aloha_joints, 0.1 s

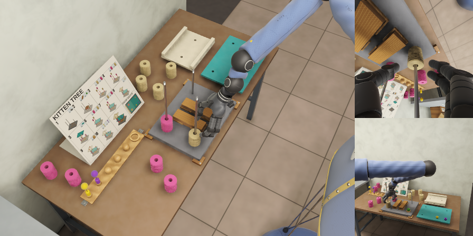R joints 82 64 -113 120 -33 -20 2, 665 -271 141, 35 34 -87, -64 76 3, 70, tips 0 -47 176, 15 46 178, -15 46 178. Torso joints 790. Base. Camera 425 588 1501, 22 -52 -83, -93 -37 -1
[1.425, 1.117, -1.980, 2.089, -0.581, -0.353, 0.040, 0.46, 0.000, -0.047, 0.176, 0.015, 0.046, 0.178, -0.015, 0.046, 0.178, 0.790, 0.000, 0.000, 0.000]

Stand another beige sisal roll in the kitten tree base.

[1.472, 1.187, -1.952, 2.103, -0.646, -0.289, 0.032, 0.47, 0.000, -0.048, 0.176, 0.015, 0.046, 0.178, -0.015, 0.047, 0.178, 0.789, 0.000, 0.000, 0.000]
